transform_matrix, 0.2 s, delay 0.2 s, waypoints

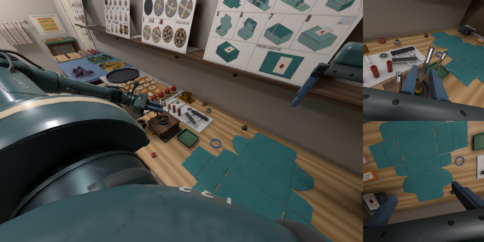R 455 -37 364, 0 0 -100, 0 100 0, 110. L 359 461 155, 66 -65 -38, -70 -72 0, 24. Base. Head 44 44. Camera 89 57 533, 52 49 -70, 69 -72 0
right matrix: -1.000 0.000 -0.001 0.455 0.000 1.000 0.000 -0.037 0.001 0.000 -1.000 0.364; gripper: 0.110
left matrix: 0.272 -0.697 0.663 0.359 -0.261 -0.717 -0.647 0.461 0.926 0.003 -0.377 0.155; gripper: 0.024
base: 0.000 0.000 0.000
head: 0.764 0.774

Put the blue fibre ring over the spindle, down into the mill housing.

right matrix: -1.000 0.000 -0.001 0.455 0.000 1.000 0.001 -0.037 0.001 0.001 -1.000 0.364
left matrix: 0.271 -0.698 0.663 0.353 -0.260 -0.716 -0.648 0.468 0.927 0.003 -0.375 0.225
head: 0.762 0.771
